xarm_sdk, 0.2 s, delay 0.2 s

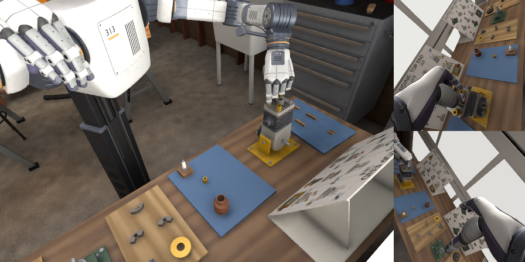R 292 -345 495, 0 0 -100, 100 0 0, 96, tips 15 -12 123, 21 106 124, 4 106 125, -13 107 122, -28 104 102. L 557 61 218, -1 1 -100, -27 96 1, 1, tips 15 -35 124, 16 -59 126, 7 -44 66, -10 -41 58, -21 -40 53. Base. Camera 659 -577 668, -37 65 -67, 91 41 -10
right.set_servo_cartesian([291.6, -344.5, 494.5, 179.9, 0.0, 89.9])
right.set_gripper_position(850)
right.move_thumb(14.9, -12.0, 123.1)
right.move_index(21.1, 105.6, 124.2)
right.move_middle(4.0, 106.3, 125.3)
right.move_ring(-12.5, 106.7, 121.6)
right.move_little(-28.1, 104.4, 102.2)
left.set_servo_cartesian([557.2, 61.0, 218.2, 179.2, -0.2, -164.6])
left.set_gripper_position(12)
left.move_thumb(15.3, -35.0, 124.4)
left.move_index(16.4, -58.5, 126.0)
left.move_middle(6.6, -44.3, 66.2)
left.move_ring(-9.6, -40.8, 58.3)
left.move_little(-21.0, -39.8, 53.2)
base.move(0.0, 0.0, 0.0)

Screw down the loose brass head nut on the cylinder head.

right.set_servo_cartesian([292.3, -344.3, 494.5, 179.9, 0.0, 89.9])
left.set_servo_cartesian([557.7, 59.9, 217.2, 179.7, -0.4, -213.8])
left.set_gripper_position(0)
left.move_thumb(16.1, -49.8, 119.5)
left.move_index(18.7, -42.4, 120.1)
left.move_middle(6.6, -44.3, 63.2)
left.move_ring(-10.6, -41.8, 56.3)
left.move_little(-21.0, -40.8, 51.2)
base.move(0.1, 0.2, 0.0)
